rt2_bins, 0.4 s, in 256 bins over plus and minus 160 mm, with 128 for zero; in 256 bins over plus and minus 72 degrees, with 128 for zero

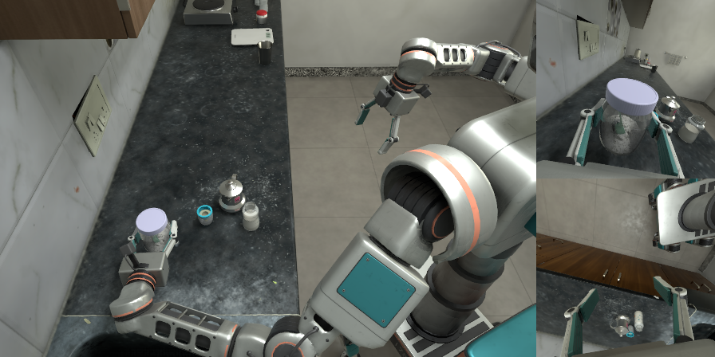R 423 85 249, 14 20 -97, -99 1 -14, 112. L 451 740 148, 90 -36 -24, -37 -93 0, 79. Camera -219 725 986, 62 -29 -73, -43 -90 -1

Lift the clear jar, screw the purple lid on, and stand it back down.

0 128 128 128 128 128 128 57 128 135 73 128 128 130 132
